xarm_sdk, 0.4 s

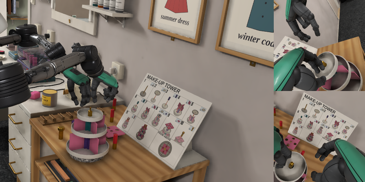R 534 -172 1004, -4 21 -98, 98 21 1, 33, tips 15 23 125, 24 71 125, 7 71 125, -10 40 66, -21 39 59. L 482 -70 950, 13 -12 -98, -66 73 -18, 13, tips 15 -33 124, 24 -61 125, 6 -61 125, -10 -41 66, -21 -40 59. Base. Camera 171 -1254 1432, 40 86 -32, 92 -38 11
right.set_servo_cartesian([534.4, -171.9, 1003.6, 179.4, -12.5, 102.0])
right.set_gripper_position(295)
right.move_thumb(14.8, 22.6, 124.5)
right.move_index(23.9, 70.8, 125.4)
right.move_middle(6.5, 71.1, 125.4)
right.move_ring(-10.0, 40.4, 66.2)
right.move_little(-21.3, 38.8, 59.4)
left.set_servo_cartesian([482.3, -70.0, 950.2, -169.9, 0.6, -137.7])
left.set_gripper_position(114)
left.move_thumb(15.1, -33.0, 124.1)
left.move_index(23.6, -60.8, 125.0)
left.move_middle(6.3, -60.9, 124.8)
left.move_ring(-10.0, -40.7, 65.7)
left.move_little(-21.2, -39.6, 58.8)
base.move(0.0, 0.0, 0.0)

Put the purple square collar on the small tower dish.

right.set_servo_cartesian([532.4, -75.2, 969.4, 178.8, -9.6, 106.8])
right.move_thumb(15.0, 22.3, 124.5)
right.move_ring(-10.0, 40.4, 65.9)
right.move_little(-20.6, 38.9, 58.7)
left.set_servo_cartesian([500.3, 5.0, 988.8, -172.8, -5.6, -133.3])
left.set_gripper_position(116)
left.move_thumb(15.1, -33.5, 124.1)
left.move_index(23.6, -61.3, 125.0)
left.move_middle(6.2, -61.0, 124.8)
left.move_ring(-10.0, -40.7, 65.3)
left.move_little(-21.3, -38.6, 59.7)
base.move(0.1, -0.1, 0.0)
